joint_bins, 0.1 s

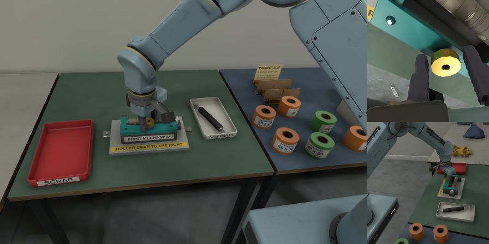R joints -43 45 8 91 -22 52 -7, 438 419 75, 0 0 -100, 75 -67 0, 38. Torso joints 503. Camera -63 432 510, 75 -18 -64, -18 -98 7

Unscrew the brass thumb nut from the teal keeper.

121 130 116 124 139 131 163 135 128
